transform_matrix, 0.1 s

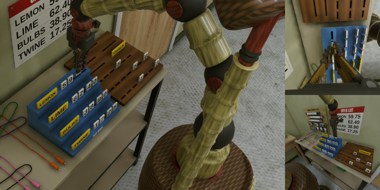R 588 102 182, 0 0 -100, -98 -22 0, 5. Camera -227 766 1302, 39 -52 -76, -66 -73 17
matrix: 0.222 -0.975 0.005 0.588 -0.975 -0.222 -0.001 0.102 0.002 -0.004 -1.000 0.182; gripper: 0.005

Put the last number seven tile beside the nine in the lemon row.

matrix: 0.222 -0.975 0.007 0.588 -0.975 -0.222 0.001 0.102 0.000 -0.008 -1.000 0.177; gripper: 0.000
